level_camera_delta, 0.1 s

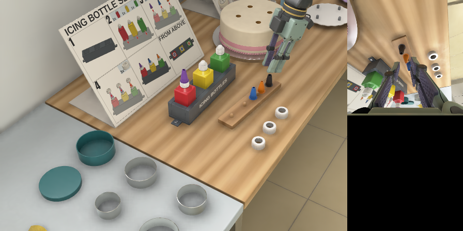R 234 769 1067, -31 94 -15, 45 0 -89, 26. Base. Camera 869, -4 66 75, 100 5 0

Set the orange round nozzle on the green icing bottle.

R499500500500499500500 B500500500
